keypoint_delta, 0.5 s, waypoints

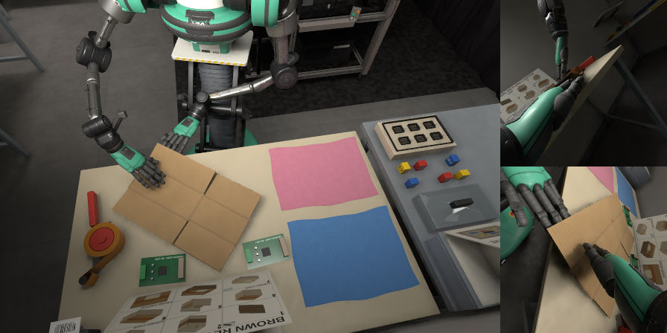R -407 874 497, -25 96 -9, 92 22 -31, 32, tips 56 104 74, 27 146 94, 4 155 100, -18 145 97, -39 121 88. L -286 938 643, -24 87 -43, 45 49 75, 29, tips 56 -104 74, 27 -144 97, 5 -153 103, -18 -146 96, -39 -119 90. Base. Camera 1711, 0 86 51, 100 0 0

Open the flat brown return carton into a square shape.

R503515504500497500469496514t500500500i500493508m516482516l499502497 L508500490494493485501493492t500501500i500500500m498501500r493492488l499496495
